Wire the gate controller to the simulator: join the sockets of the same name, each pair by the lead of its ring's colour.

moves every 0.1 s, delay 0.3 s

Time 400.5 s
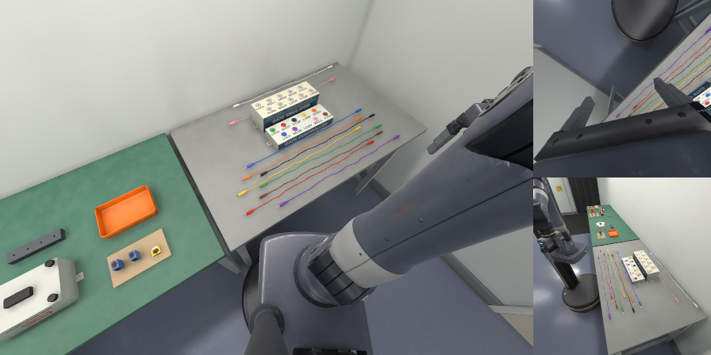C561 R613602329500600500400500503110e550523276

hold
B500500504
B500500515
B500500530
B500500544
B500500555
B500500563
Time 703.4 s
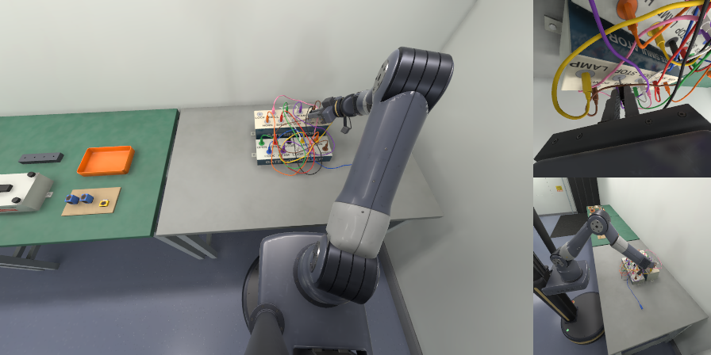C561 R541654415440565547439500421011e558555331

R500501499503500504500
R500504499
R500507499
hold
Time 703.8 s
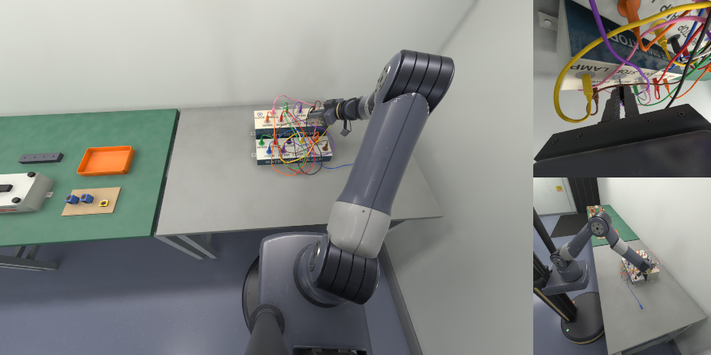C561 R542654416436558550439500421011e560557332

hold
R499502499
R499499499
R500499498
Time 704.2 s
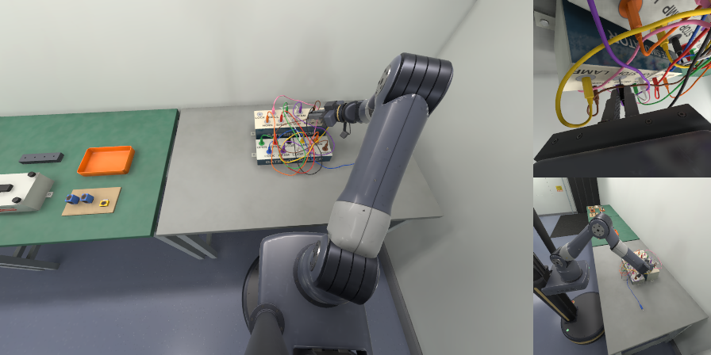C561 R542654416434555551439501421011e560558333

R501500498
R501503498
R501506498
hold
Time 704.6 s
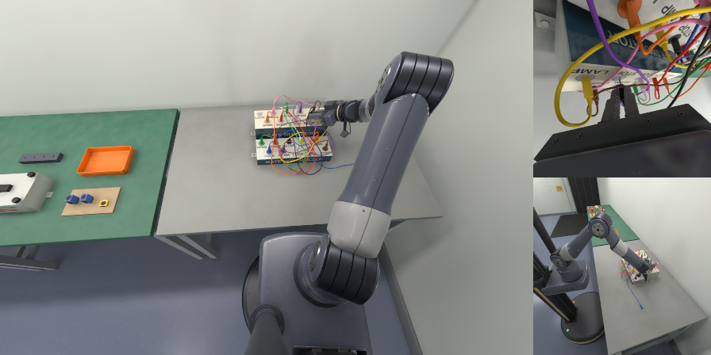C561 R542654415435557551438500421011e560557332

hold
hold
R500495499
R500483499
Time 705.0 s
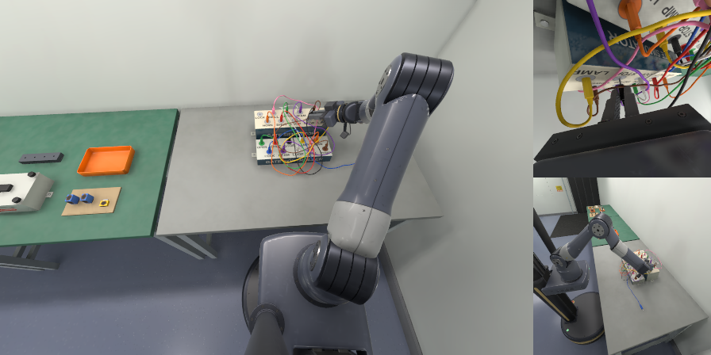C561 R542654416434555551439500421011e561558333

R500473499
R500474498
R500481499
R500488499
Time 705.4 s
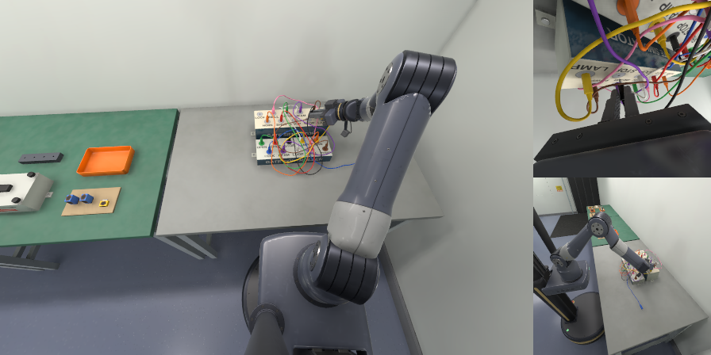C561 R542650415435557551438500421011e559554329

R500493499
R500496499
hold
hold
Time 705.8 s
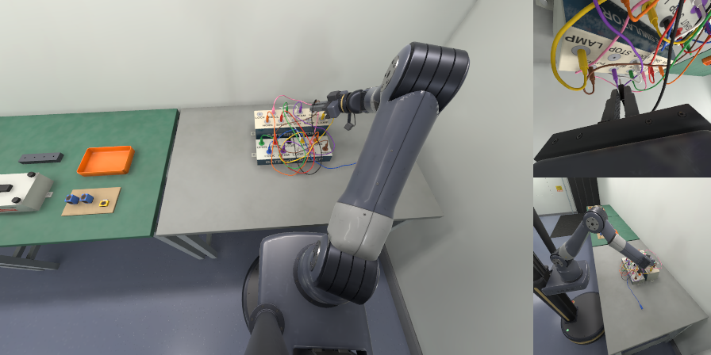C561 R542643415435557551438500421011e558551327

hold
R500509499
R500518499
R500519499
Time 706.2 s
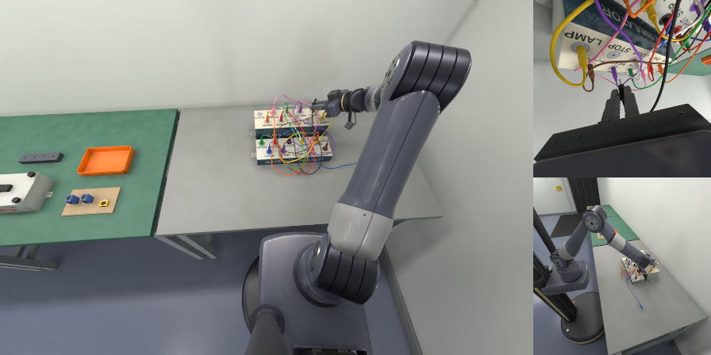C561 R542642415435557551439500421011e558551327

R500515499
R500510499
R500506499
R500503499
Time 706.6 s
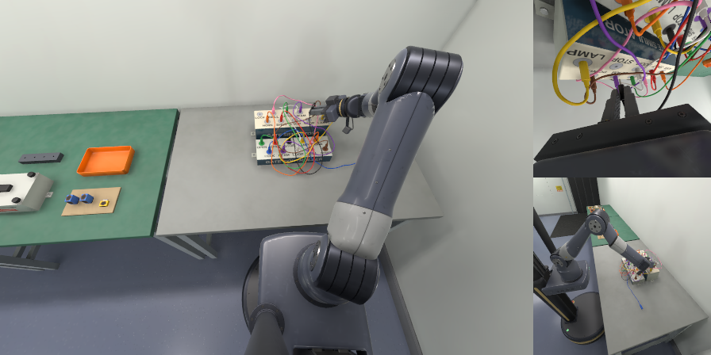C561 R542649415435557551439500421011e559554329

R500502499
hold
hold
hold
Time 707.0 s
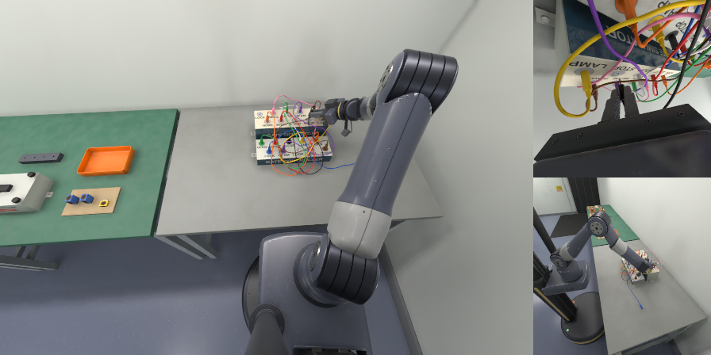C561 R542652415435557551439500421011e560556331

R500499499498500498500
R501500499497500496500
R500501499497500495500
R500501498497500496500
R500500498497500496500
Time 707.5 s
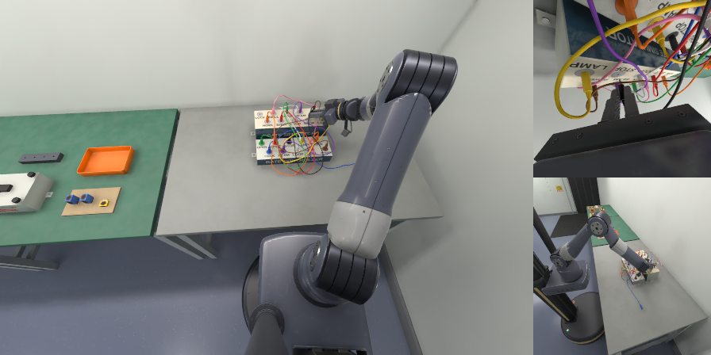C561 R542652415436559549439500421011e559555331

R501500499497500496500
R501500499496500495500
R501501498496500495500
R500501498497500496500
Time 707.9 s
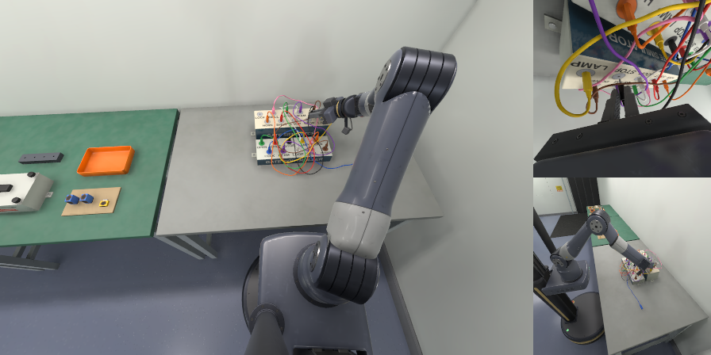C561 R542653415440565547439500421011e557554330

R500502499497500496500
R500505499
R500507498
R500507498
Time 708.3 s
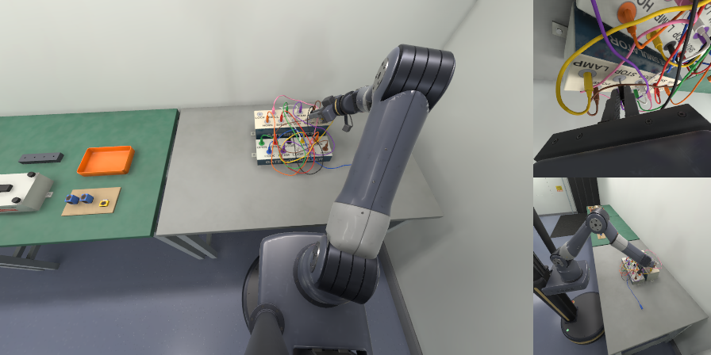C561 R542654415445572543439500421011e556553330

hold
hold
R500502498
R500498499
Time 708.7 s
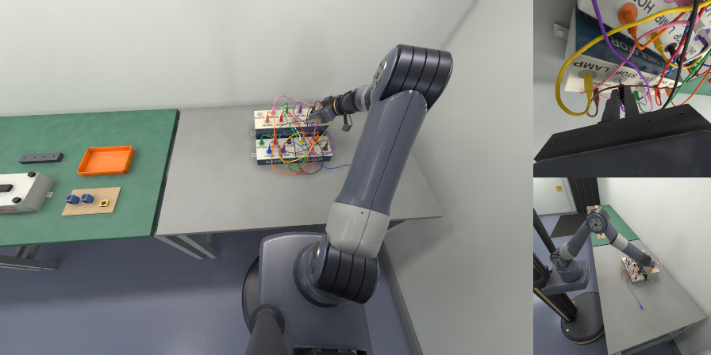C561 R542654415445572543439501421011e556554331

R498498500
R496500502
R497504502
R499506500
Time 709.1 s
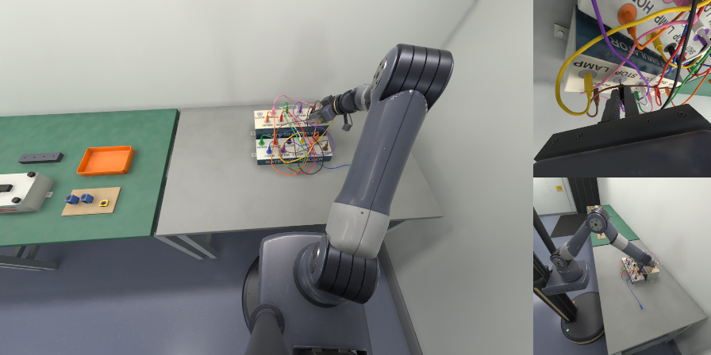C561 R542654415446573542439500421011e555553330

R500505499
hold
hold
R500507499
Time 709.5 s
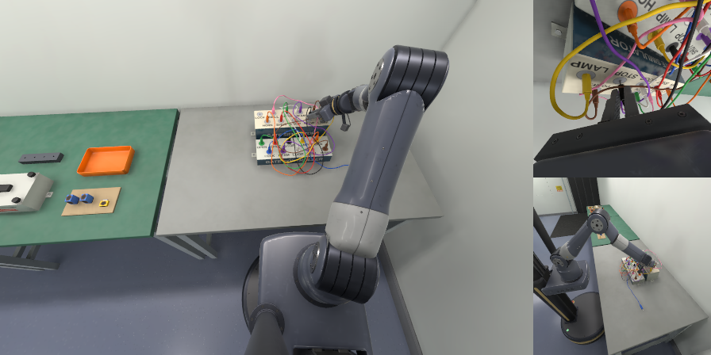C561 R541655416446573542439500421011e555554331

R500512499
R500513499
R500515499
R500513500
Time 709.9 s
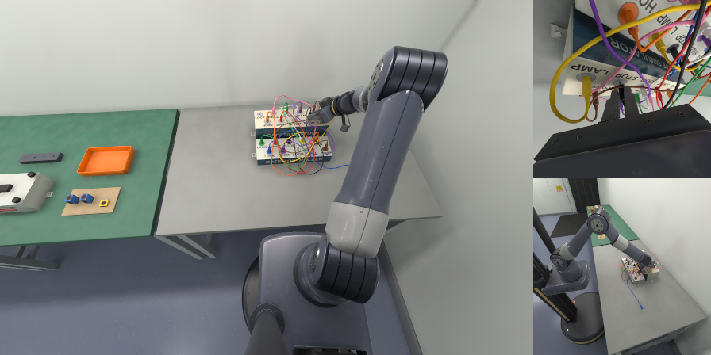C561 R541656416445572543439500421011e555555332

hold
R500508499
R500505499
R500502499
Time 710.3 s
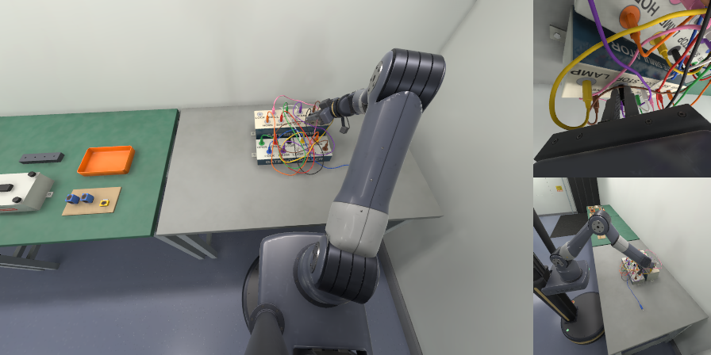C561 R542658416445572543439500421011e556556333

R500499499
hold
hold
R500499499500500500512
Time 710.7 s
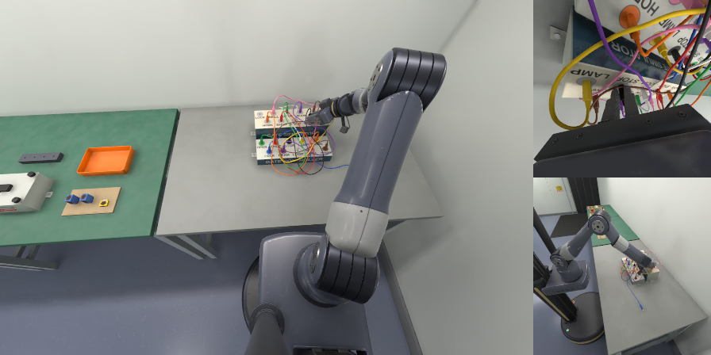C561 R541657416446572542439500421011e556556332

hold
hold
hold
R502492498
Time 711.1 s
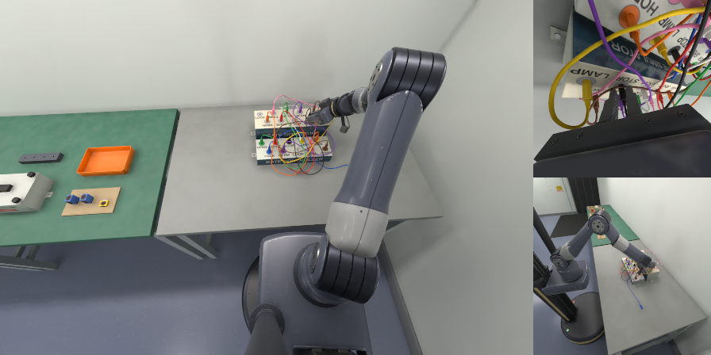C561 R541657416446573542439500421020e555556332

R504480496
R508470492499499498500
R513465488497498496500
R517470486494496493500
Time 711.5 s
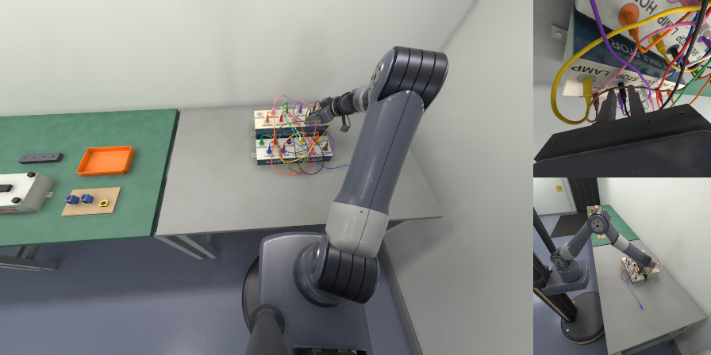C561 R542653415446573542439500421023e555553330

R520483485492493489500
R522491484491492486500
R522495483491492486500
R522497484492492486500
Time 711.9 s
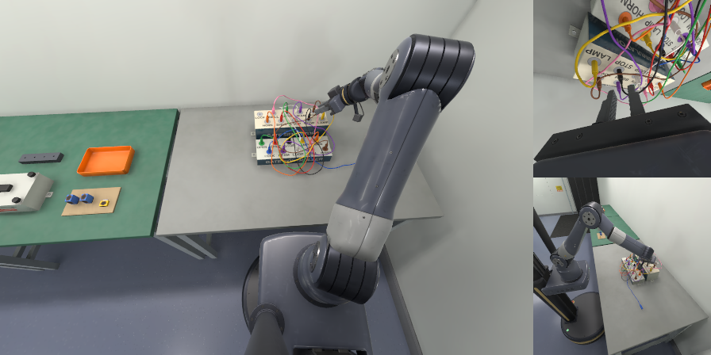C561 R548642411450579535442500418023e555547324

R522498484492492485500
R522498484492492485500
R522499484493492485500
R522500484493492484500
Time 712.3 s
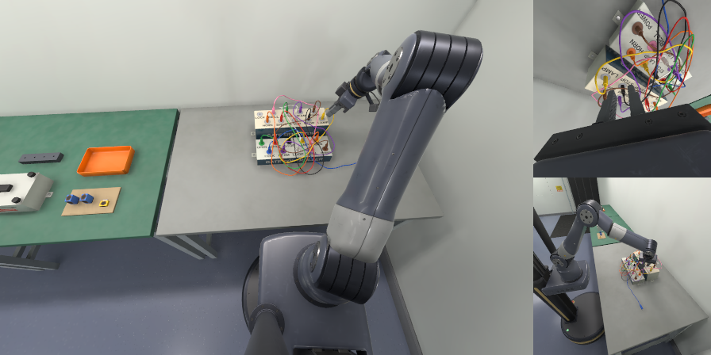C561 R559640403468593517455500411023e554545322

R523500485494492484500
R523500485495492484500
R523500484495492484500
R523499485495492484500
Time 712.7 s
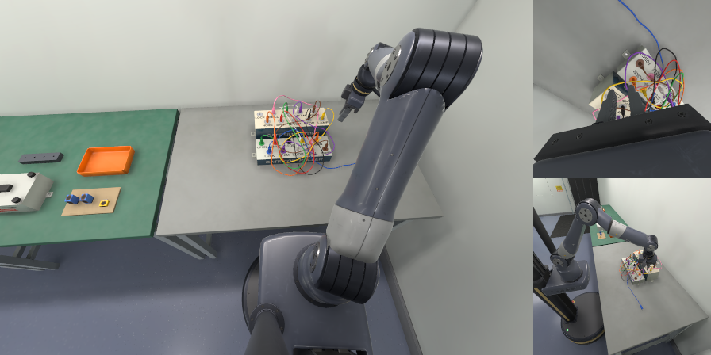C561 R569640396489599504466500406023e553544321

R523499486495492484500
R523499486496492484500
R523499487497492483500
R523500486498492483500
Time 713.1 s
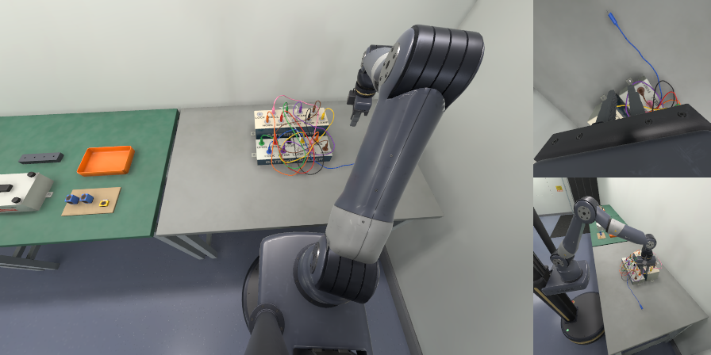C561 R579640390514599497478500402023e551542320

R523503486498492483500
R523509487498492483500
R524516487499492483500
R523523488500492483500
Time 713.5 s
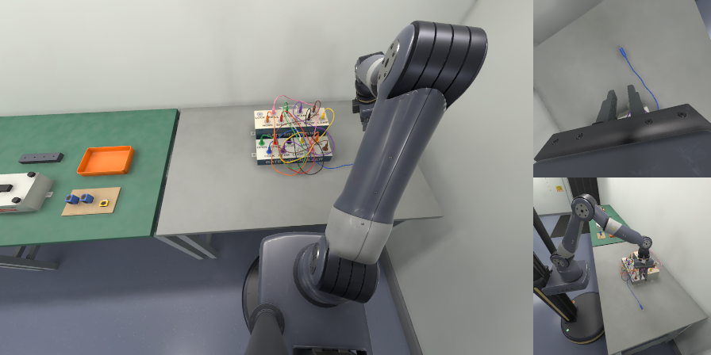C561 R590641384538592497491500400023e549540318

R523531488500492483500
R522539489500492484503
R521542490501492485500
R516538492502494488500
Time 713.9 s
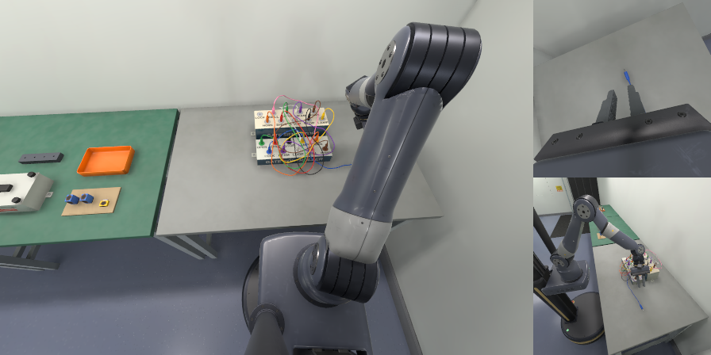C561 R599649380558581501502500400023e549541319

R511532495501496492500
R508524497
R505514499
R503507500501500499500
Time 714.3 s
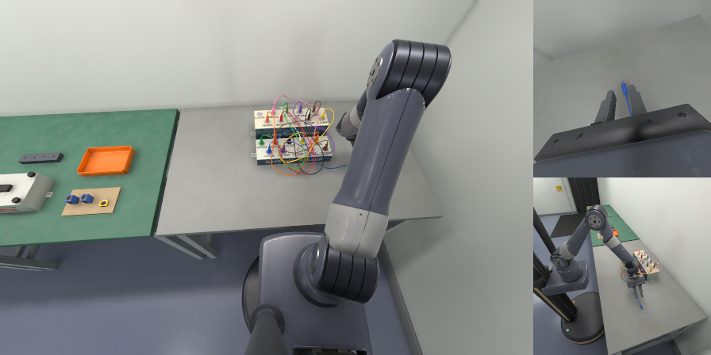C561 R607668376573568509512500401026e553554331

R501504499
R500502499500500500500
hold
hold
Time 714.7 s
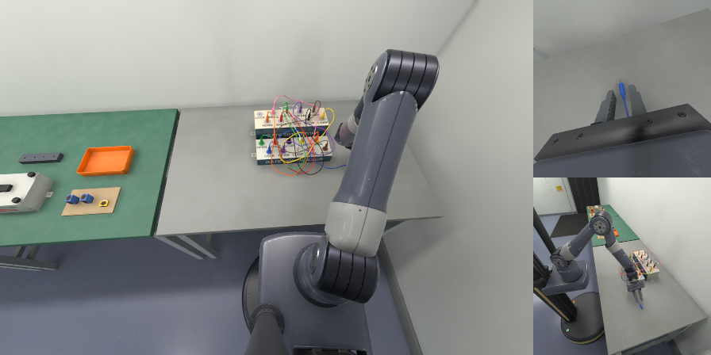C561 R608673376574567510513500401026e555557334

R506506501500500500494
R512514503500501500500
R513518504
R510517503500501500500
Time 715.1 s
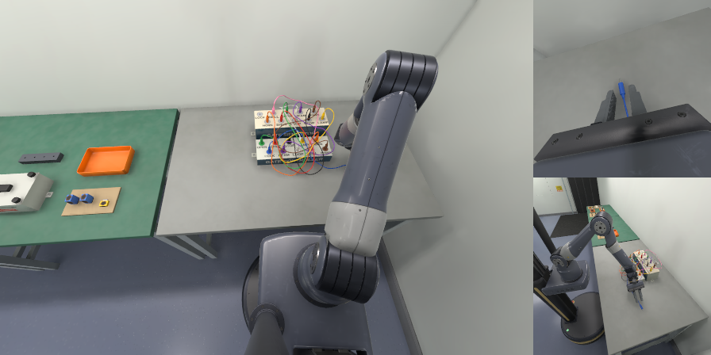C561 R609674376574567509513500401022e555559335

R507515501
R504511500
hold
R500502499
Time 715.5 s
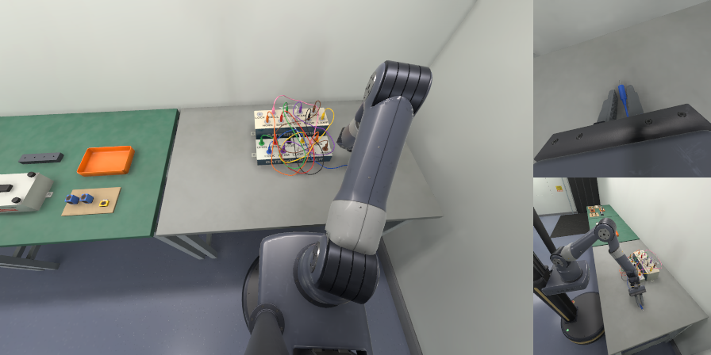C561 R614681378574567508511499401020e558564338

R500502499500500501480
hold
hold
hold
hold
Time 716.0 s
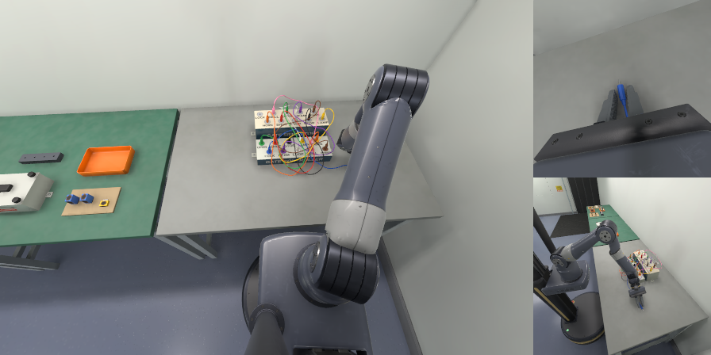C561 R614683378574567508511500401015e559566339

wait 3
R500488500
R500473500
R496460500500500501500
R491454502500501503500
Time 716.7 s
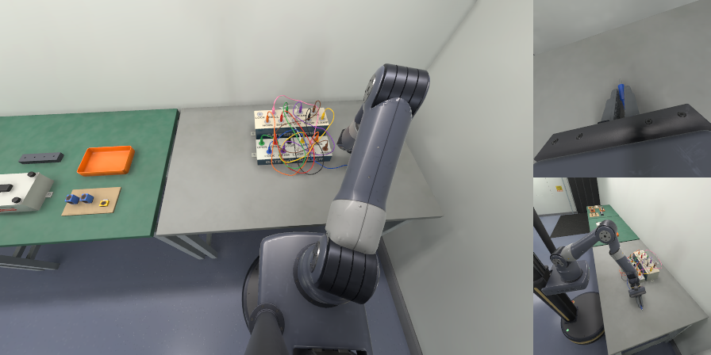C561 R614683377574567508511499401011e559565338

R483453505500502506500
R476453507499503509500
R472454508499503510500
R471455508499503511500
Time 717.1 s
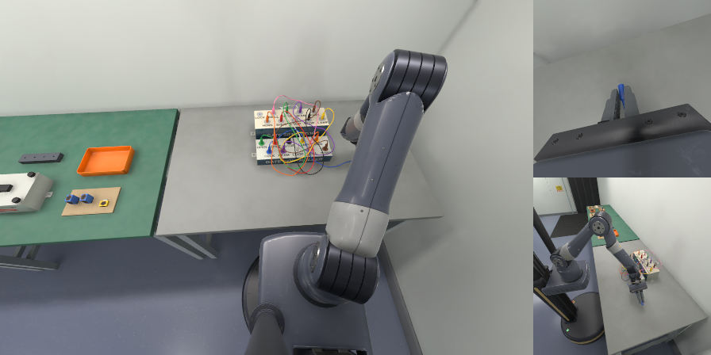C561 R612668378572569508511500401011e556555331

R468456510499504512500
R465459511499505513500
R460465513500505514500
R455472515500505516500
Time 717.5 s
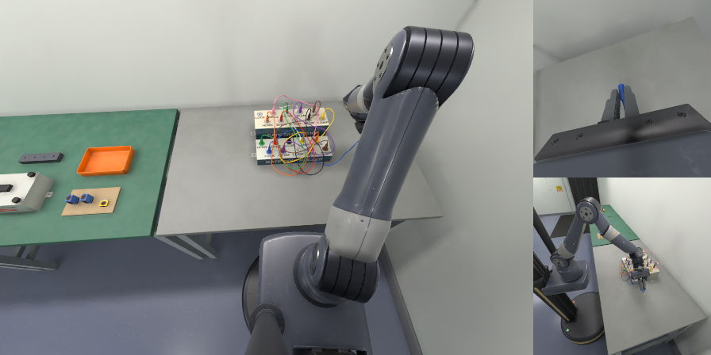C561 R599645383560580503506500400011e548540318

R452482516500505518500
R449490517501506519500
R449496517501506518500
R449500518501506519500
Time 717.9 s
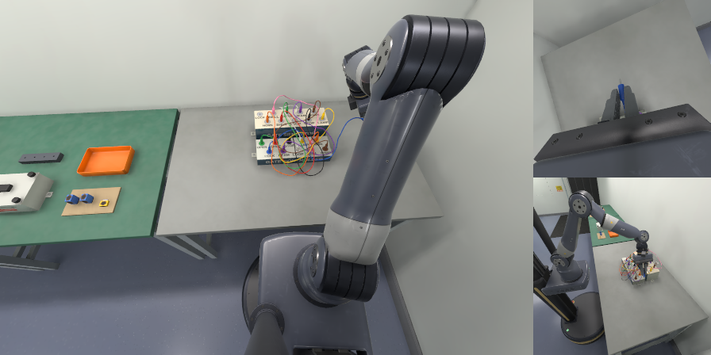C561 R580631389541591499498500400011e543537316

R450502518502506519500
R450501518503506518500
R449501518503506518500
R449501518503506518500
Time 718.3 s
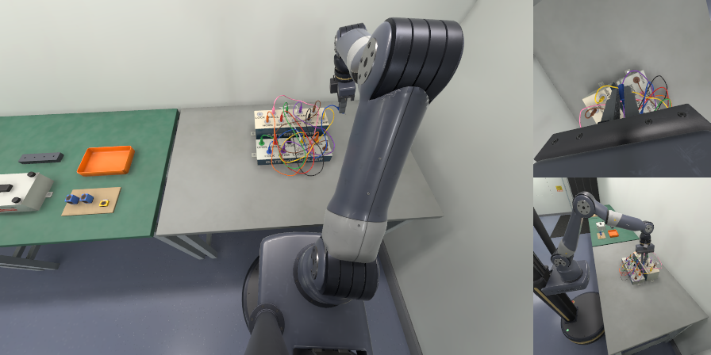C561 R558629397514599498490500401011e541540320

R449501518503507519500
R450501518504507519500
R450502519504506518500
R449502520505506518500
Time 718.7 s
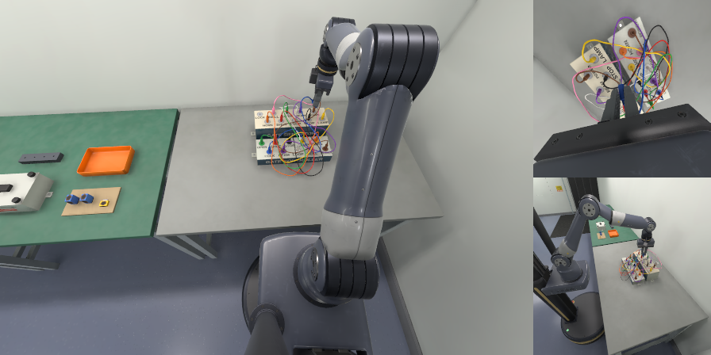C561 R535629405487599503481500402011e538544324

R449504520505507518500
R450505519506507518500
R450508519506506518500
R454512519506506517500
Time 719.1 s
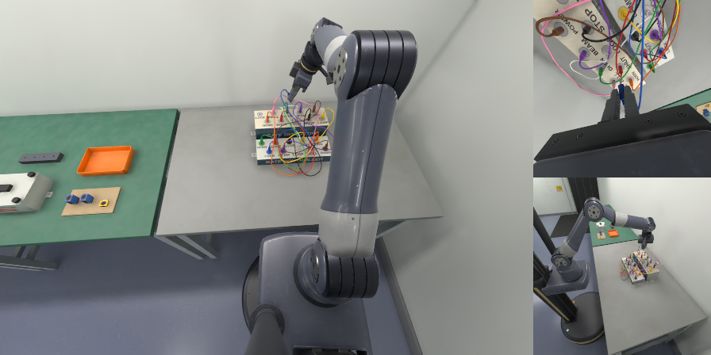C561 R512629414462592511473500404010e534547328

R467525514504505513500
R482536508503503507500
R493537503501502503500
R499532500500501501500
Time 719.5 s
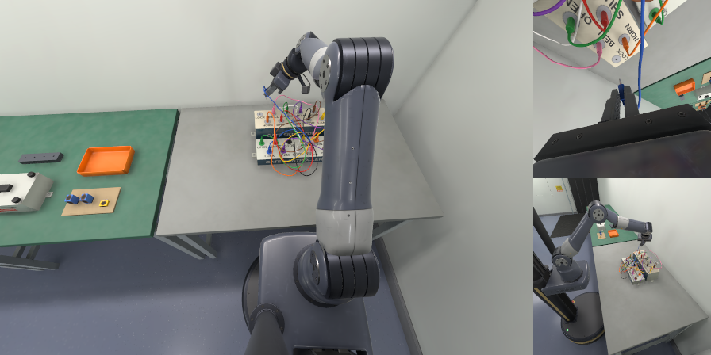C561 R491633422441578522465500406010e530553333

R501521499
R501511499
R501506499
R501503499
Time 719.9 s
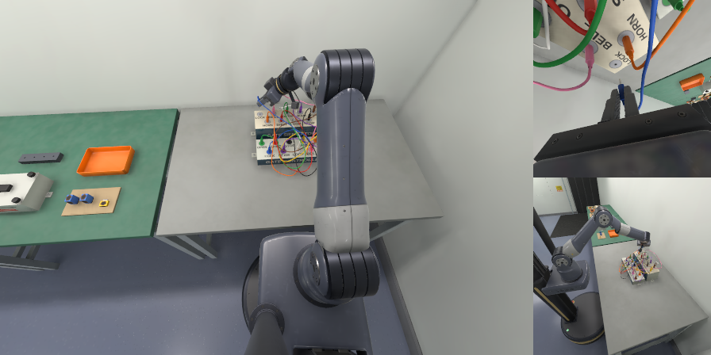C561 R488648424438575525463500407010e529559337

hold
hold
hold
hold
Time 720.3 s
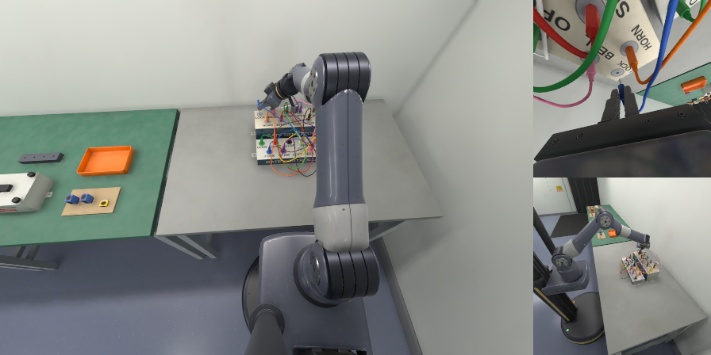C561 R488651424439575525463500407010e529560338

hold
R501499499
R502499499
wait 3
R501504499
R502510499
R502511499
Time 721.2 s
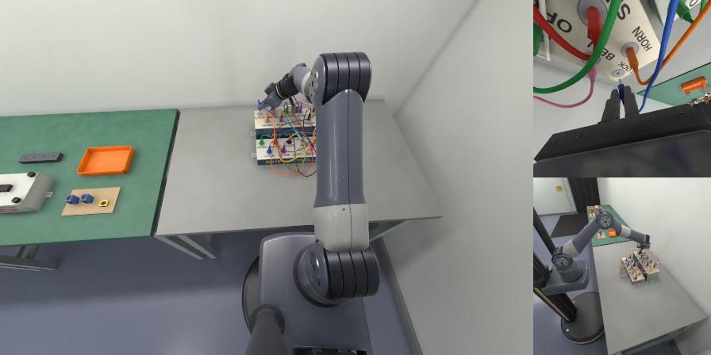C561 R489651424439575525463500407010e530560338

R501508499
R501504499
hold
hold
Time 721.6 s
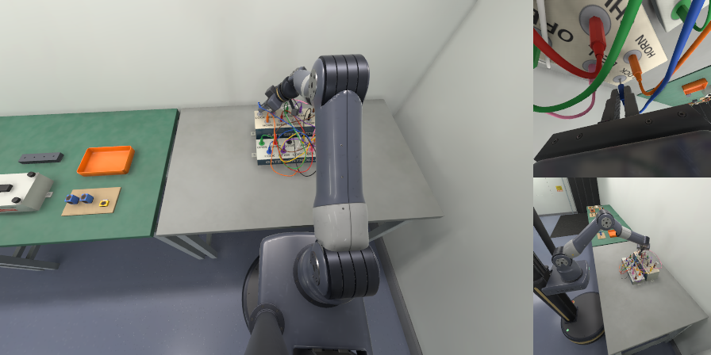C561 R489654424438575525463500407011e530562339

R501506499
R501511499
R501512499
R501513499
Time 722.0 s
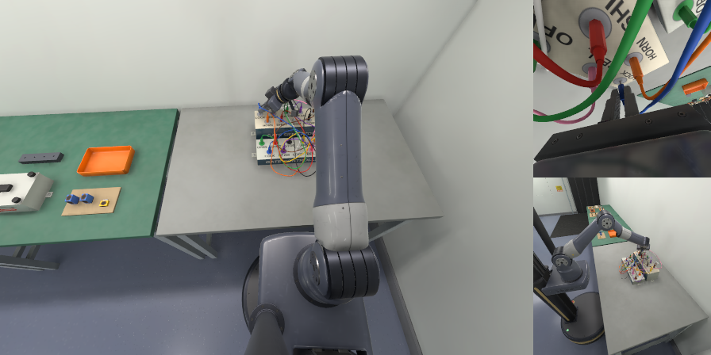C561 R489655424438575525463500407010e530562340

R501511499
hold
R501507499
R501504499
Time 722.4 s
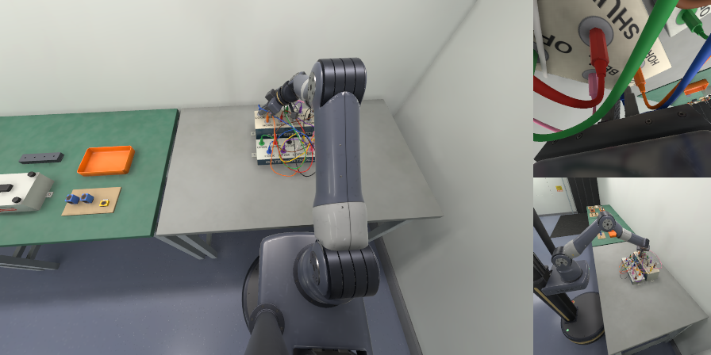C561 R489657424437574525463500407011e530564341

R501501499
R501498499
hold
hold
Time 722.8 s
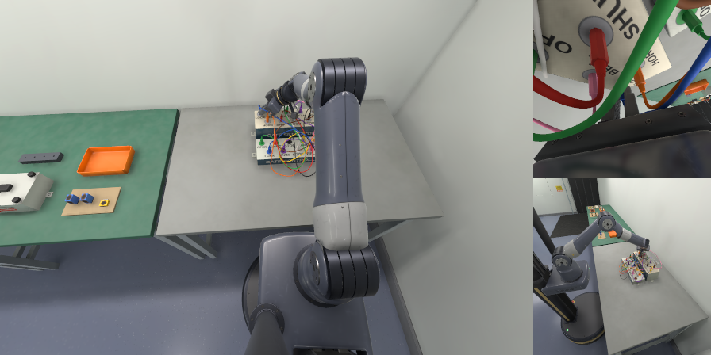C561 R489657424438574525463500407010e530564341

R501497499500500500512
hold
hold
hold
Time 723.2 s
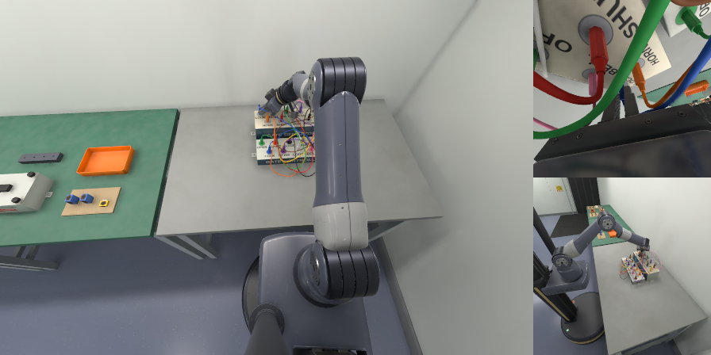C561 R489657424438575524463500407012e530563340

R502493498
R505481497
R512471494500500499500
R520467489499500497500
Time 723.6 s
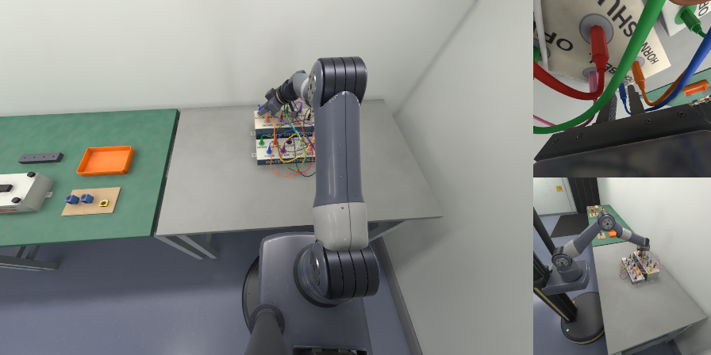C561 R489656424438575524463500407022e530563340

R529472483498500495500
R540485477497500492500
R547494474496500490500
R549497473496500490500
